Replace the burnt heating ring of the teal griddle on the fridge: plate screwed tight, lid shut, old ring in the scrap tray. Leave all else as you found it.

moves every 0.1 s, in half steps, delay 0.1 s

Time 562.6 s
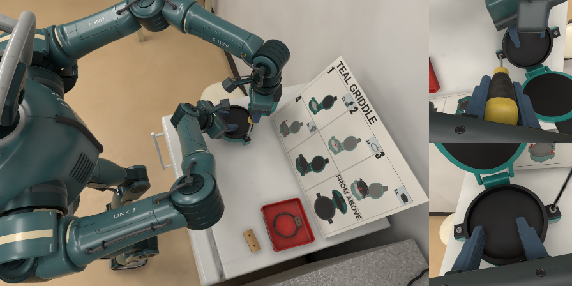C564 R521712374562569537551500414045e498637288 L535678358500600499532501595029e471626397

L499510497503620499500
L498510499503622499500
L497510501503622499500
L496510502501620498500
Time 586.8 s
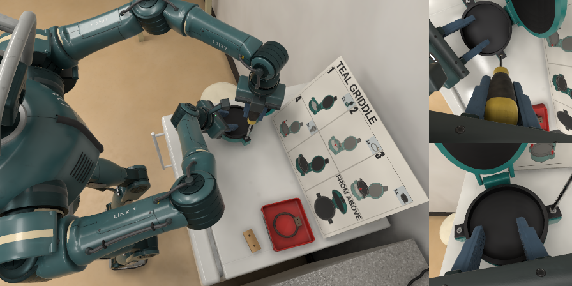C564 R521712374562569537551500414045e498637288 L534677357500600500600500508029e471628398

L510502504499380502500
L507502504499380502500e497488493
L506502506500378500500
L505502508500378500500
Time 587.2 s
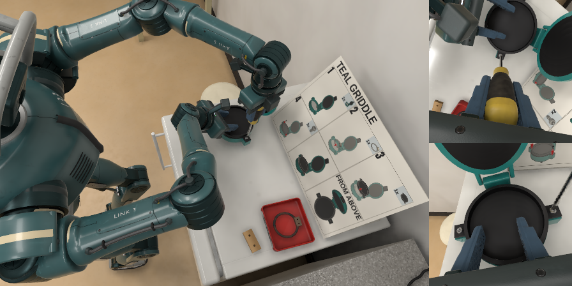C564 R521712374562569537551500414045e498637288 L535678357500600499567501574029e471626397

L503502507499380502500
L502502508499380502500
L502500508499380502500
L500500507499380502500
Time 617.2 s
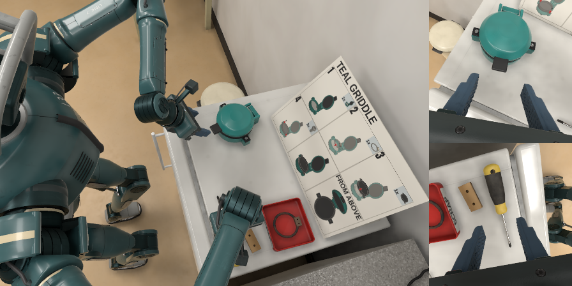C564 R519696286501600499404500473044e484626222 L498690358550582529549501413060e464627415

done
